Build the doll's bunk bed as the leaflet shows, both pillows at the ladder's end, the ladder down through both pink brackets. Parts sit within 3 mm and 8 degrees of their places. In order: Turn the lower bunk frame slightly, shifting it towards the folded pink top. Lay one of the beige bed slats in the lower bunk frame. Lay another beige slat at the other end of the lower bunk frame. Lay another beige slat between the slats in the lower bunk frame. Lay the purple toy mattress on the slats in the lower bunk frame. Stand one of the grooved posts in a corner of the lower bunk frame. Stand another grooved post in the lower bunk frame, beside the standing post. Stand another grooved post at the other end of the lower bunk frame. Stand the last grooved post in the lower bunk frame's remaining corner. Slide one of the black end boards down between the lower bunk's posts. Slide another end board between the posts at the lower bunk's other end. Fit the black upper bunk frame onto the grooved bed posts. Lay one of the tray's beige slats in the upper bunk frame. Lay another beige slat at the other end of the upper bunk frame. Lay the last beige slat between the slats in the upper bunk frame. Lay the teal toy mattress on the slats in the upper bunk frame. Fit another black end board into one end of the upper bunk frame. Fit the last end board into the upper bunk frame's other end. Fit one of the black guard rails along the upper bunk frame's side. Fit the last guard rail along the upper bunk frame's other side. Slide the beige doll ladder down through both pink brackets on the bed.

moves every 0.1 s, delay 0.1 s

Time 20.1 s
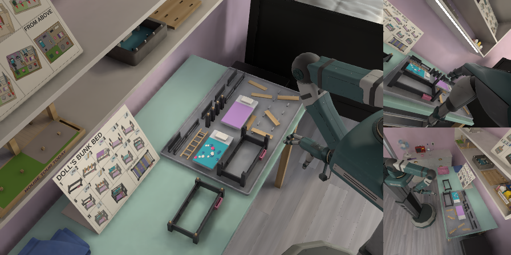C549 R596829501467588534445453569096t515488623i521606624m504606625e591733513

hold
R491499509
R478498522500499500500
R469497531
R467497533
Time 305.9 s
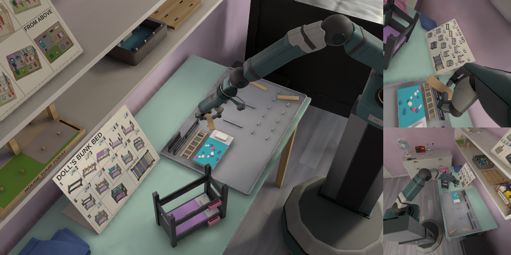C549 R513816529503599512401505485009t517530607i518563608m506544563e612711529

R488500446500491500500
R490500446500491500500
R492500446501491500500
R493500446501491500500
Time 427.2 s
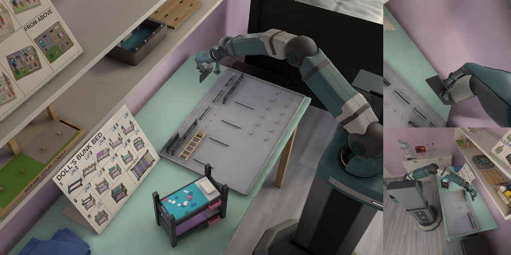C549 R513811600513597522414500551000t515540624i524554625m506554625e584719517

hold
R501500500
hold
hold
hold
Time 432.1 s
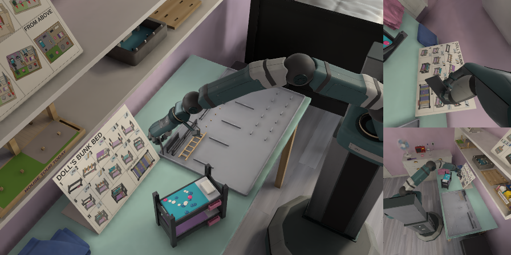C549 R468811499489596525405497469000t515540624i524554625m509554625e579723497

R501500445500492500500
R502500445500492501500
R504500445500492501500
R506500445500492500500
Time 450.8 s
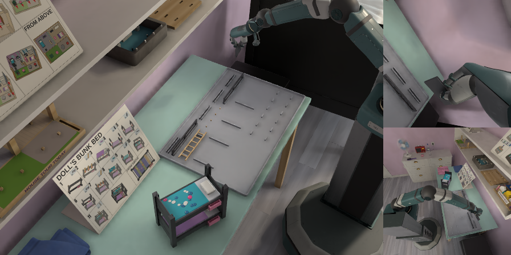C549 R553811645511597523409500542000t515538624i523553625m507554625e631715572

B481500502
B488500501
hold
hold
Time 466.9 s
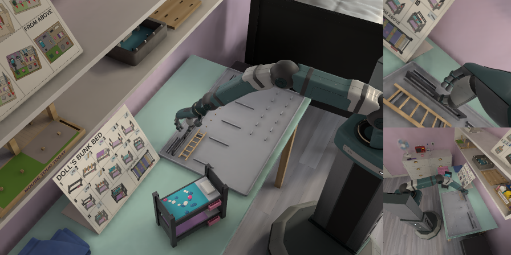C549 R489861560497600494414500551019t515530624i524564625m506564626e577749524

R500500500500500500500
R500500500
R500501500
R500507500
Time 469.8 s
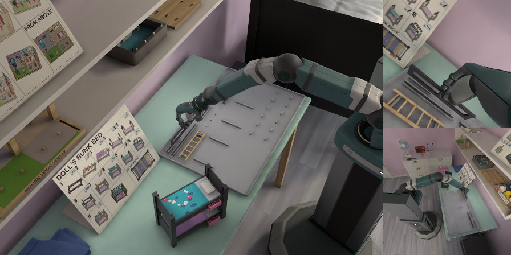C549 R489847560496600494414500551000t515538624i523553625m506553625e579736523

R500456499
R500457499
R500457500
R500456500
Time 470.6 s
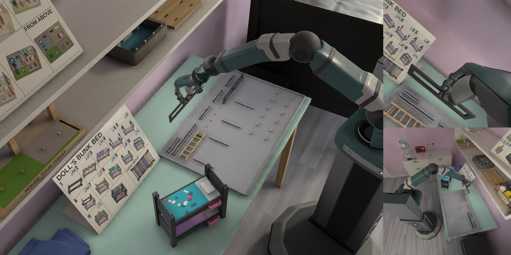C549 R489811560496600494414500551000t515538623i523553625m506553625e588715519

hold
hold
hold
B504500501
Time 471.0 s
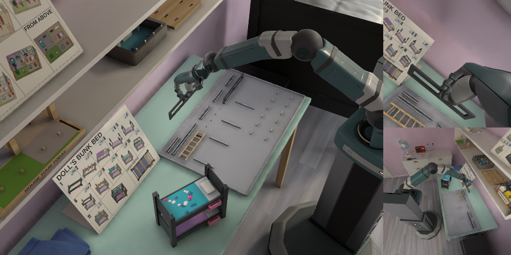C549 R489810560497600494414500551000t515538623i523553625m506553625e588715519

B511500502
B519500504
B527500506
B534500508
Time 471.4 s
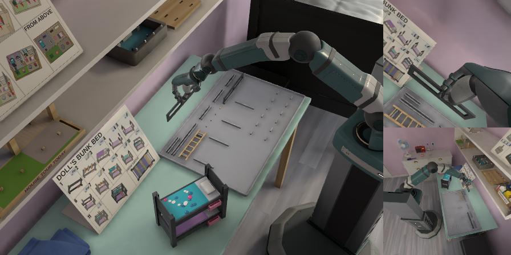C549 R485810554497600494414500550000t515538623i523553625m506553625e582715513

B541500509
B548500510
B554501511
B558501513
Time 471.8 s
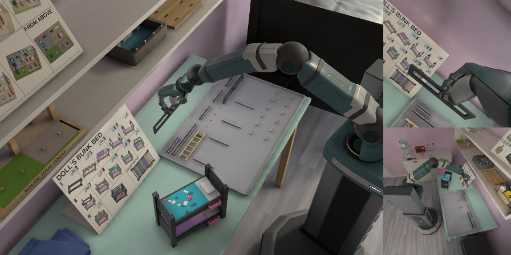C549 R470810536497600494412500548000t515538623i523553625m506553625e567715496

B563501513
B566501513
B569501515
B571501515
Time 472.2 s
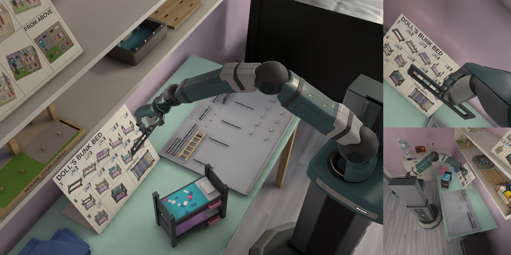C549 R449810508497600494410500544000t515538623i523553625m506553625e548715472

B572501515
B571501515
Rt501518493i499491497 B570501515
B569501515
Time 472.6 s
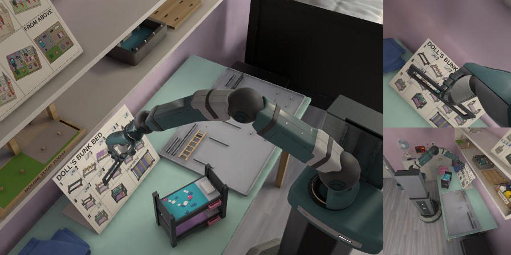C549 R427810476497600493408500540000t515538623i523553625m506553625e527715444

B566501514
B562501513
B558501512
B553501511
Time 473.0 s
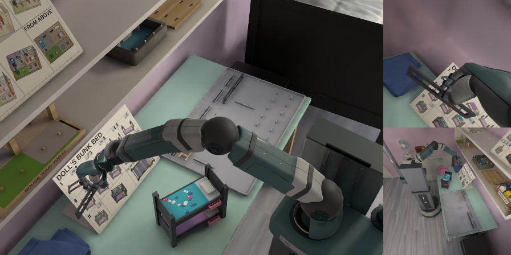C549 R408810446498600493407500536000t515538623i524553625m506553625e511715419

B547501510
B540500508
B533500506
B526500506
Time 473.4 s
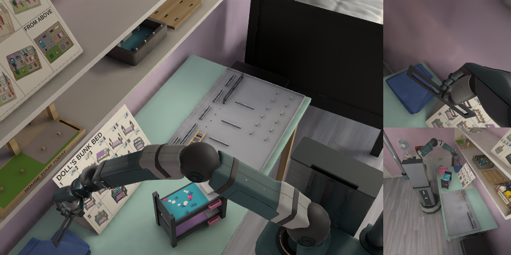C549 R396810425498600493406500533000t515538623i524553625m506553625e500715402

B519500505
B511500502
hold
hold
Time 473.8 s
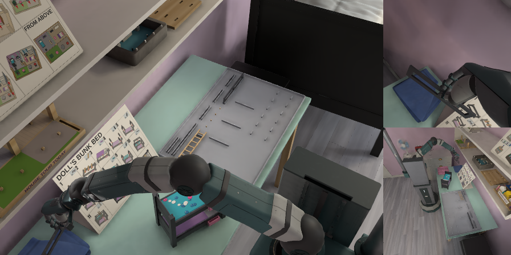C549 R392810417498600493405500532000t515538623i524553625m506553625e497715397

hold
hold
R519500511500502500500
R539500523500505501500
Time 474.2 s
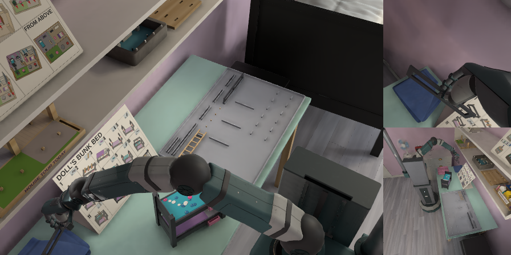C549 R393810417498600493405500533000t515538623i524553625m506553625e499712398

R548499527500506501500
R548499527500506500500
R546500527500507500500
R546500528500507500500
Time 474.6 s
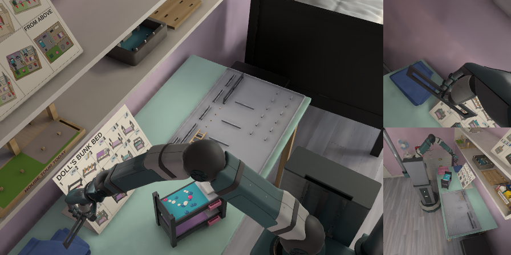C549 R413810429496600494409499541000t515538623i524553625m506553625e509701401

R547500528500507500500
R547500528500508500500
R547500528500508500500
R548500529501508500500
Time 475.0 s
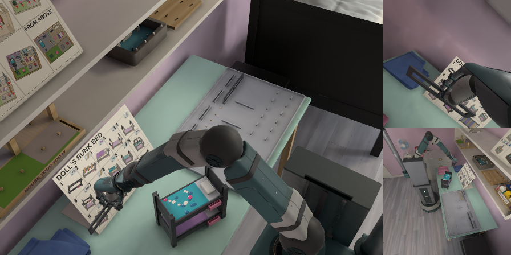C549 R433810440494600495415497552000t515538623i524553625m506553625e519694405

R548500529501509500500
R547500529500510500500
R547501528500510499500
R547501528501510499500
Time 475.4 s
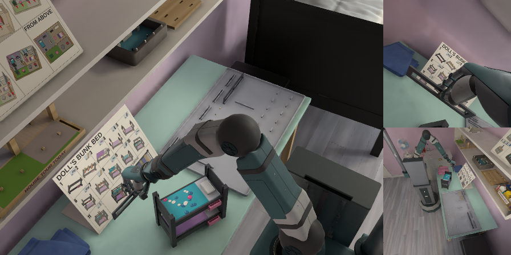C549 R453810451492600497423496563000t514538623i524553625m506553625e528689408

R548500529501510500500
R548500529501511500500
R547500529501511500500
R545502527500511500500
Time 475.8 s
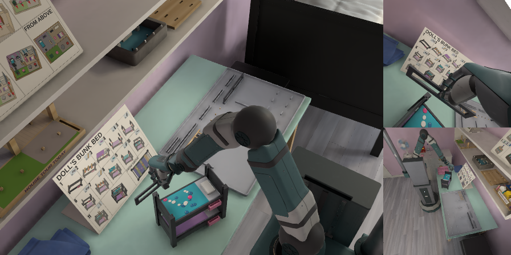C549 R474810462492600499434495575000t514538623i524553625m506553625e537686411

R538508523500510500500
R530514519501507500500t502518493m499492496
R517511511501504499500
R507504505
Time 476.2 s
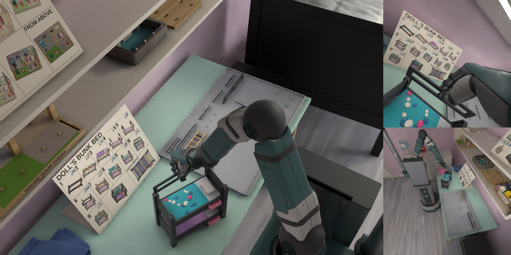C549 R488814470491600500444495582000t515538623i524553625m506553625e539687415

hold
hold
R501502501500502502500
R501504500501503503500
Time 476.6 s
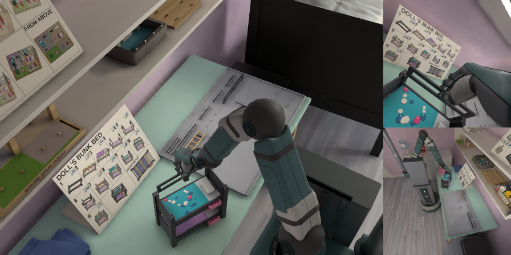C549 R489814471491600501444495583000t514538623i524553625m505553625e539687416

R501503499501502503500
hold
hold
hold
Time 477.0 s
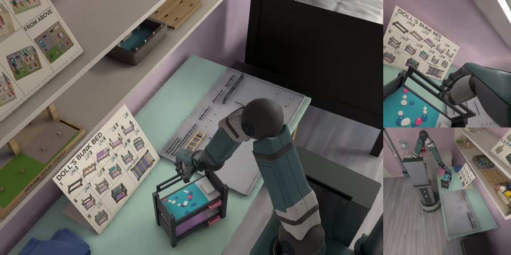C549 R489815471488599502447492584000t514538623i524553625m505553625e539687416

hold
R499501500
R499502499500501501500
R500504499
R500504500500500500500
R500504500
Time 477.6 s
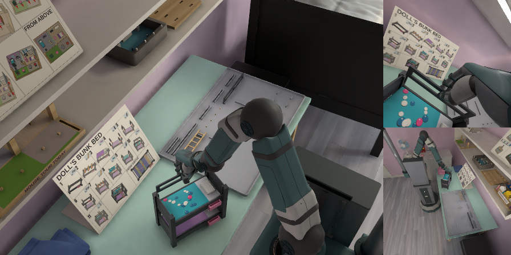C549 R489817471487599502447492585000t514538623i524553625m505553625e538688417

hold
hold
hold
R500508500
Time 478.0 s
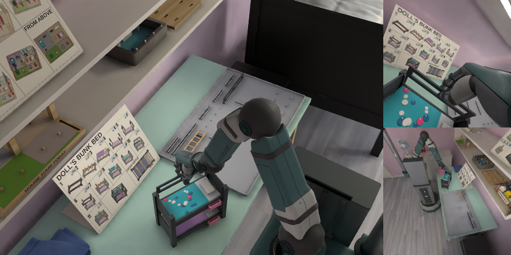C549 R489817471487599502447492584000t514538623i524553625m505553625e538688418

R500516500
R500519501
R500518500
R501515499
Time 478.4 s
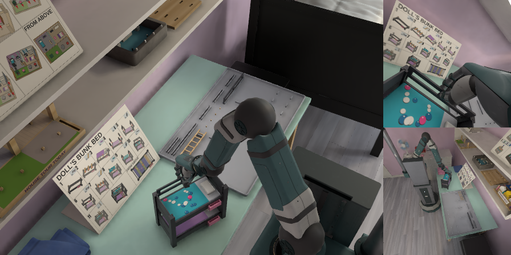C549 R489824471487599502447492584000t514538623i524553625m505553625e534693423

R500511500
R500506500
hold
hold
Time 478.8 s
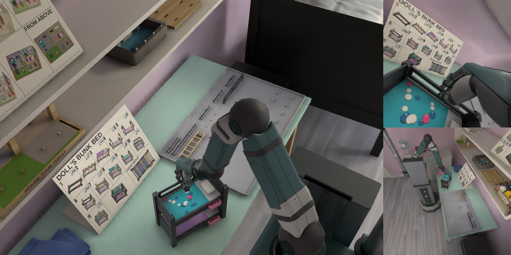C549 R489827471487599502447491584000t514538623i524553625m505553625e533695424

hold
Rt501509497i499495498m500496498
Rt500501500i500499500m500499500
Rt500498500i500502500m500502500
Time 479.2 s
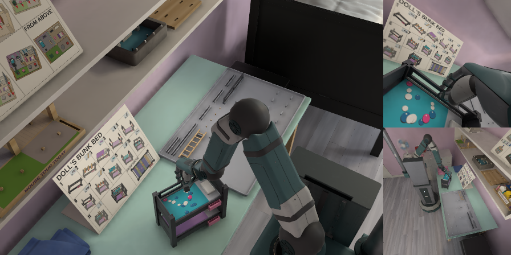C549 R489827471487599502447491584001t514538624i524553626m505554625e533695424

Rt500496500i500504500m500504500
Rt500493500i500511500m500508500
Rt501492500i500510500m501508500
Rt501497501i500506500
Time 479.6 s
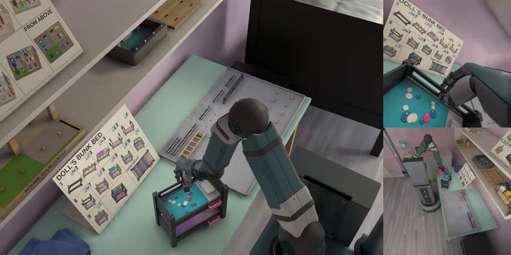C549 R489828471487599502447492584015t514531624i524562626m505561625e532695425

Ri499501500m501502500
R500495500
R500488500i500499500
R501479499
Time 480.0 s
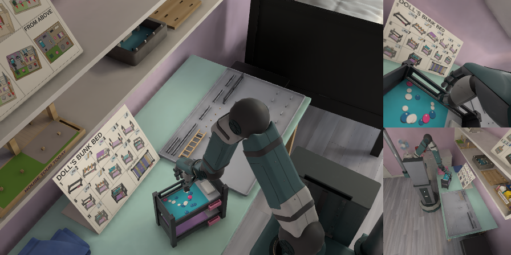C549 R489826471487599502447492584017t515531625i524563626m506563625e534694423

R501470499
R500473500
R500487500
hold
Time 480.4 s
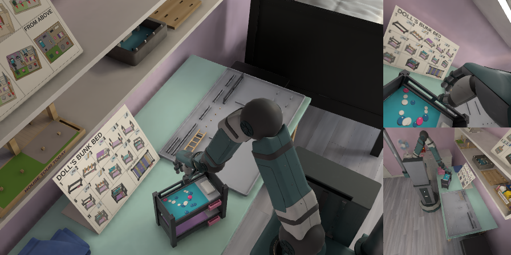C549 R489816471487599502447491584017t515531625i524563626m506563625e539688417

hold
hold
R500499499 B499500499
B495500499
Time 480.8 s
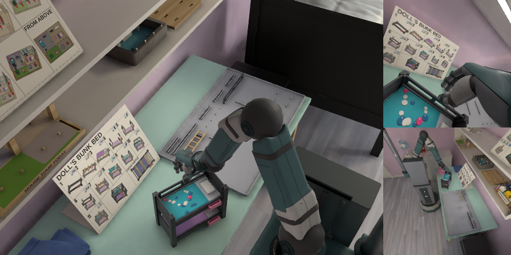C549 R489816471487599502447492584017t515531625i524563626m506563625e539688417

B489500498
B483500497
B477500496
B471500495
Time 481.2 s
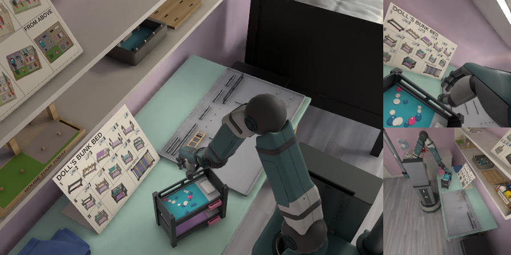C549 R493816477487599502448492585017t515531625i524563626m506563625e543687423

B466500494
B461500494
B456500493
B451500492
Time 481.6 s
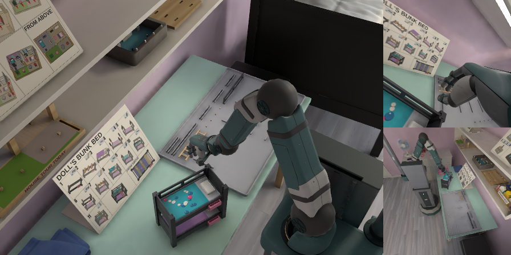C549 R504816492487599502449492586017t515531625i524563626m506563625e553687437

B447501491
B443501490
B439501492
B436500492
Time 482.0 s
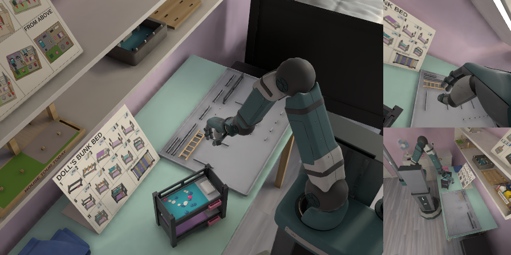C549 R521816514487599503452492587017t515531625i524563626m506563625e568687458

B433501490
B431501488
B429501490
B427501490
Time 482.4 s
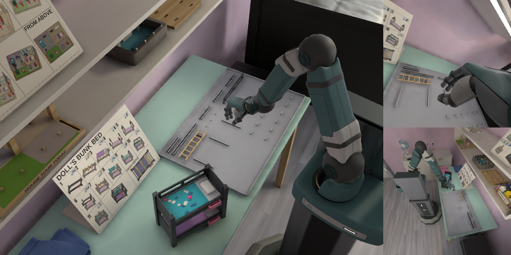C549 R542816540487599503455492589017t515531625i524563626m506563625e587687482

B426501489
B426501489
R500500500 B426501489
B426501489
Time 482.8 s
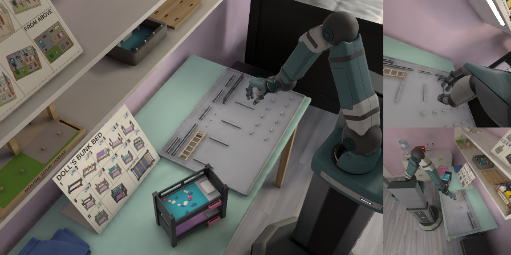C549 R566816568488599503458492590017t515531625i524563626m506563625e609687508

B427501490
B429501490
B431501490
B432501490
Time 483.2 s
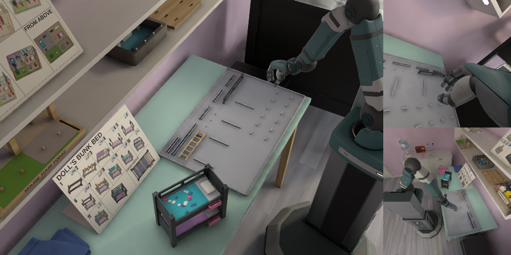C549 R589816594488599504461492592017t515531625i524563626m506563625e630687533

B435500490
B439500491
B442500490
B446501491
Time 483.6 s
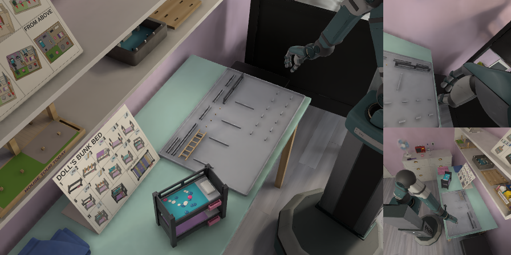C549 R610816615488599504463492593017t515531625i524563626m506563625e650687553

B451500492
B455500494
B459500494
B465500493
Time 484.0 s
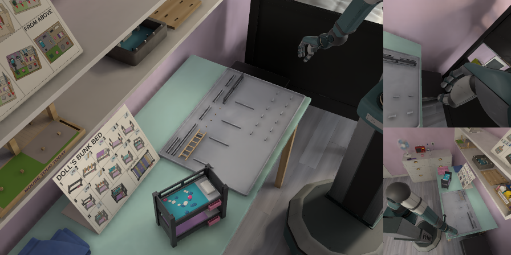C549 R627816631488599504465492593017t515531625i524563626m506563625e664687568

B471500495
B476500496
B481500497
B487500497
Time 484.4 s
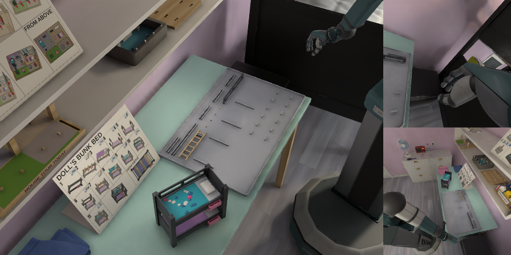C549 R636816640488599504466492594017t515531625i524563626m506563625e673687576

B494500498
hold
hold
hold
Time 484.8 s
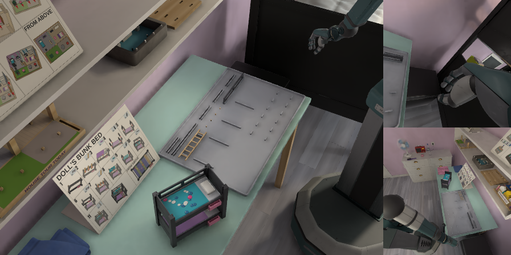C549 R637816641488599505467492594017t515531625i524563626m506563625e674687577

hold
hold
hold
R479509499500494499500t500499500i500501500m500501500
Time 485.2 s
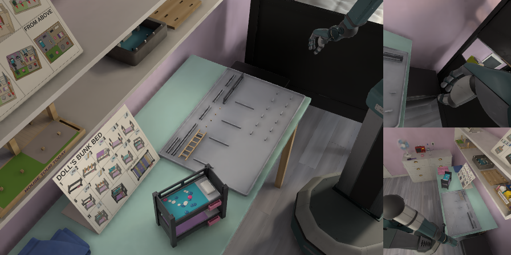C549 R637816641488599505467492594017t515531625i524563626m506563625e674687577

R458518498500488497500
R449523498500486497500
R448522498501487497500
R448521496501487497500
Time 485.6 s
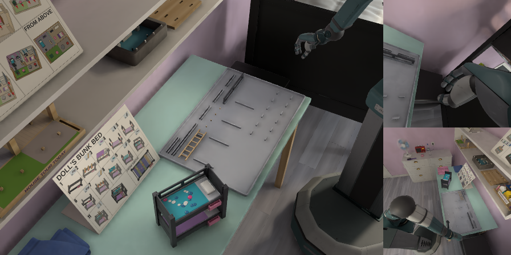C549 R618824641492600503450493586018t515530625i524564626m506564625e662696583

R448521496500488497500
R447522496501488498500
R447522496501488498500
R448522495501489498500
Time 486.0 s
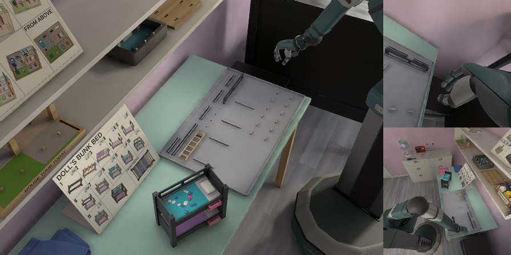C549 R596834640496600502435496576019t515530625i524564626m506564625e650707586

R448521496501489498500
R448521496501489498500
R448522496501490498500
R448522496502490498500
